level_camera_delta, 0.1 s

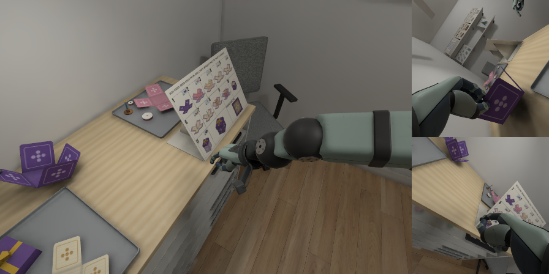R 61 457 309, 0 100 0, -62 0 79, 0, tips 28 66 79, 25 92 102, 5 34 54, -8 31 49. L -596 467 316, 26 85 46, -56 52 -65, 0, tips 12 -33 104, 19 -43 104, 4 -41 105, -8 -36 47. Base. Camera 610, 0 72 70, 100 0 0

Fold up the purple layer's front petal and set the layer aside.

R500500501500500500500t500500500i500500500m500499500r500500501 L493502501501500500501t500492497i499504499m500504498r500500500 B500500500
